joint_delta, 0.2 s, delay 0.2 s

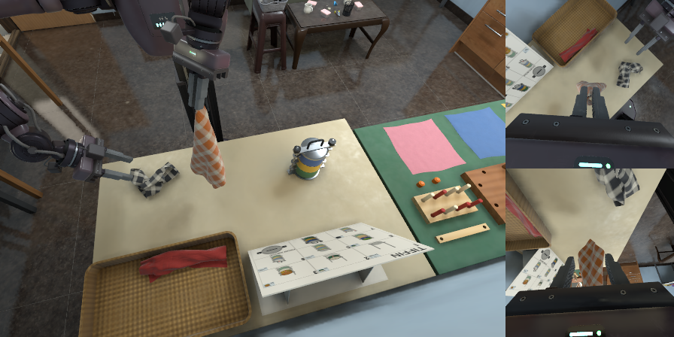R joints 105 76 -124 111 -47 30 -142, 417 -227 254, -1 65 -76, -100 0 0, 50. L joints 120 36 -90 124 -71 11 136, 418 9 454, 30 -31 -90, -76 -65 -2, 8. Torso joints 846. Base. Camera 838 35 844, -49 13 -86, 24 97 1

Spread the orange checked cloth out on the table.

R430505491490625561501500 L540503461516503471619499 B500500500
